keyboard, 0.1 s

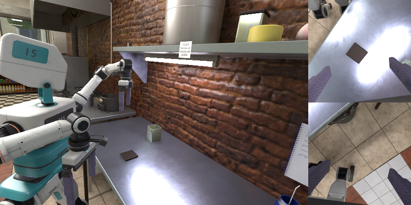R -237 482 497, 1 100 0, -14 0 -99, 128. L -165 301 971, 0 100 -2, 13 2 99, 128. Camera 1522, 2 26 96, 100 -7 0

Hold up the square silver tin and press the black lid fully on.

R> d1 f1 w6 L> d2 f2 w2 k2 q2 j1
